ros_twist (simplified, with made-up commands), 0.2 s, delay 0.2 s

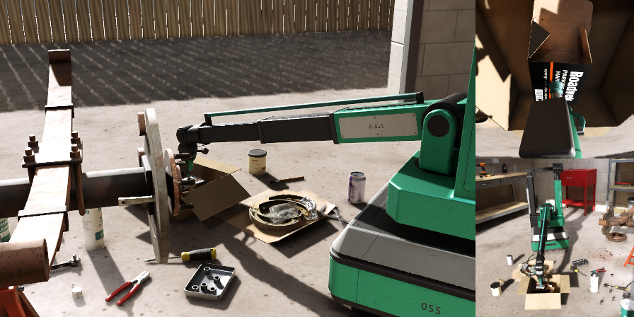R 1028 -163 82, 0 1 -100, 100 5 0, 0. Camera -207 1468 916, 49 -80 -34, -85 -52 -1

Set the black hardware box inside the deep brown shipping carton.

twist: {linear: {x: 0.000, y: 0.001, z: -0.040}, angular: {x: 0.00, y: 0.00, z: 0.00}}
gripper: {position: 0.000}
